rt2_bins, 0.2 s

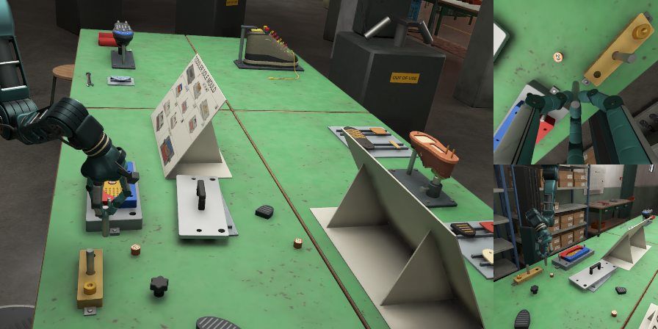R 185 -402 115, 0 0 -100, -96 28 0, 9, tips 0 -14 151, 11 6 151, -10 6 152. Base. Camera -257 -1307 746, 62 65 -44, 75 -65 11

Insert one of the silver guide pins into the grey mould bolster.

0 157 146 130 128 128 128 222 128 128 128 128 128 128 128 128 128 128 128 128
